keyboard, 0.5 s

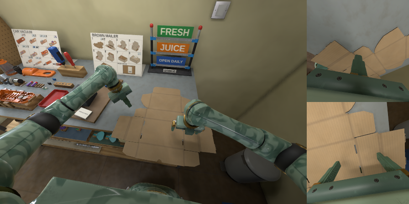R 160 513 240, 3 99 14, 99 -1 -15, 110. L -139 483 383, 35 93 -10, 81 -24 54, 0. Base. Head 8 50. Camera 1336, 0 77 64, 100 0 0

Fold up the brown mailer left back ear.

R> a84 f4 s47 k6 j1 L> a4 f21 w16 k23 q31 l17
